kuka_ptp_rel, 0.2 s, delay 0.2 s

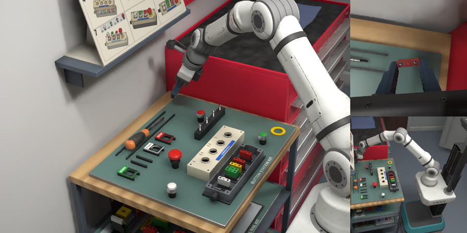R joints 29 47 79 26 30 117, 722 -318 890, 47 -2 -88, 21 -97 13, 33. Torso joints 462. Base. Camera -116 1024 1799, 45 -71 -54, -85 -52 -3

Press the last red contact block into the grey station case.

PTP_REL {A1 0.89, A2 -4.26, A3 6.85, A4 -0.22, A5 2.35, A6 -10.87}
GRIP(0.0)
